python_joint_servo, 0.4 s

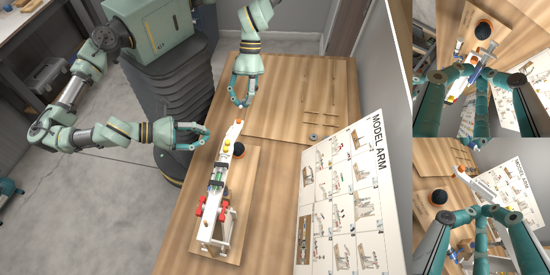R joints 49 68 -43 115 -87 42 -149, 534 -220 226, 55 76 -34, 82 -42 39, 0, tips 0 -8 146, 6 4 147, -7 4 147. L joints 103 21 -92 97 -106 73 147, 540 -48 222, 24 -44 -87, 8 90 -43, 8, tips 0 8 147, 17 -10 147, -7 -3 146. Torso joints 361. Base. Camera 897 -456 799, -49 33 -81, 69 71 -13
right.servo_j([0.860, 1.191, -0.751, 2.007, -1.520, 0.729, -2.608])
right.gripper.move(0.000)
right.move_thumb(0.000, -0.008, 0.146)
right.move_index(0.006, 0.004, 0.147)
right.move_middle(-0.007, 0.004, 0.147)
left.servo_j([1.806, 0.364, -1.605, 1.694, -1.857, 1.282, 2.558])
left.gripper.move(0.008)
left.move_thumb(0.000, 0.008, 0.147)
left.move_index(0.017, -0.010, 0.147)
left.move_middle(-0.007, -0.003, 0.146)
torso.move(0.361)
base.move(0.000, 0.000, 0.000)

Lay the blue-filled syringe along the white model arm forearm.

right.servo_j([0.860, 1.190, -0.752, 2.009, -1.522, 0.728, -2.606])
right.move_thumb(0.000, -0.003, 0.144)
right.move_index(0.002, 0.002, 0.144)
right.move_middle(-0.002, 0.000, 0.144)
left.servo_j([1.774, 0.206, -1.527, 1.478, -1.874, 1.185, 2.551])
left.gripper.move(0.000)
left.move_thumb(0.000, 0.005, 0.145)
left.move_index(0.011, -0.006, 0.144)
left.move_middle(-0.001, -0.001, 0.144)
base.move(0.000, 0.000, 0.001)
